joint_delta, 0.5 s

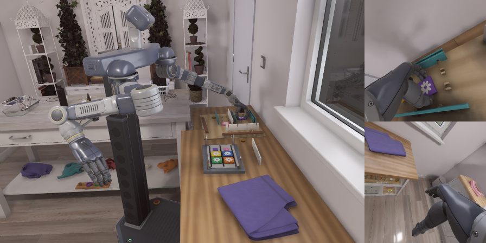R joints 45 95 97 111 -69 -111 -138, 140 -526 254, 0 0 -100, 96 -27 0, 96, tips 15 -12 123, 21 106 124, 4 106 125, -13 107 122, -28 104 102. L joints 79 67 -104 42 80 -27 5, 454 669 23, 0 0 -100, -82 -58 0, 50, tips 15 -13 125, 24 -78 126, 6 -78 125, -10 -40 66, -22 -39 60. Torso joints 634. Base. Camera 716 -1077 755, -36 84 -40, 93 37 -5

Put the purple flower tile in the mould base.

L500500500500500500500483t501482497i499509499m500509498r500500495l502500495 B500500500
